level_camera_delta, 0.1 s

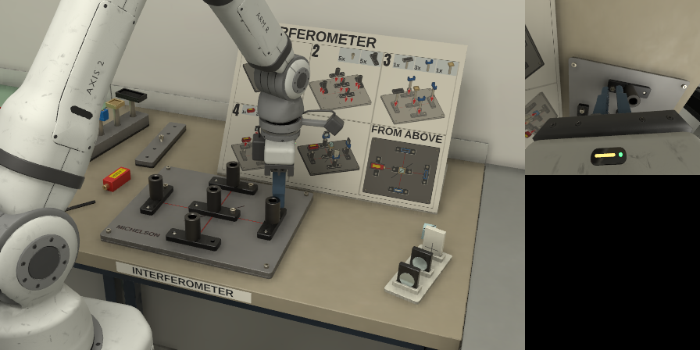R 36 622 1002, 0 100 0, -4 0 -100, 13. Base. Camera 670, 1 50 87, 100 -1 0

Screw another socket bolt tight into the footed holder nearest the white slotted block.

R500502500500443500500
